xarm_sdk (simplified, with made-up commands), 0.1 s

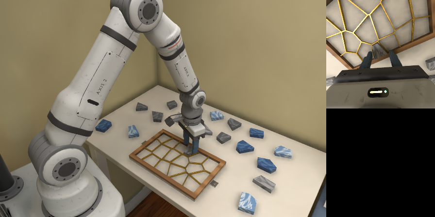R 513 -12 39, 0 0 -100, 22 98 0, 49. Camera -22 -525 729, 51 64 -57, 77 -64 -3
arm.set_servo_cartesian([513.4, -11.5, 38.7, 179.9, 0.2, 167.4])
arm.set_gripper_position(380)

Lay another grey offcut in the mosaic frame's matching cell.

arm.set_servo_cartesian([519.9, -1.2, 48.5, 179.9, 0.2, 169.6])
